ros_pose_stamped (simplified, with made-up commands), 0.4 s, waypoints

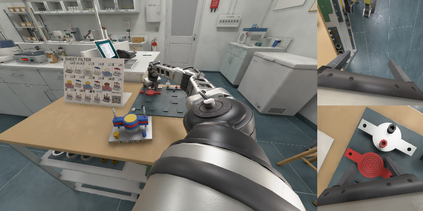R 467 -670 832, 30 -15 -94, -46 -89 0, 86. L 406 224 1171, 0 0 -100, 0 100 0, 110. Base. Head -62 36. Camera 81 -77 1213, 38 -71 -59, -88 -47 0
right_pose: {position: {x: 0.4672, y: -0.6704, z: 0.8319}, orientation: {x: 0.957, y: -0.232, z: 0.168, w: 0.040}}
right_gripper: {position: 0.0861}
left_pose: {position: {x: 0.4064, y: 0.2239, z: 1.1713}, orientation: {x: 0.001, y: -1.000, z: 0.001, w: 0.000}}
left_gripper: {position: 0.1100}
base: {forward: 0.0000, left: 0.0000, turn_left: 0.000}
head: {pan: -1.082, tilt: 0.629}

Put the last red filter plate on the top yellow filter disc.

right_pose: {position: {x: 0.4671, y: -0.6683, z: 0.8362}, orientation: {x: 0.957, y: -0.232, z: 0.168, w: 0.040}}
right_gripper: {position: 0.0606}
left_pose: {position: {x: 0.4062, y: 0.2239, z: 1.1714}, orientation: {x: 0.001, y: -1.000, z: 0.001, w: 0.000}}
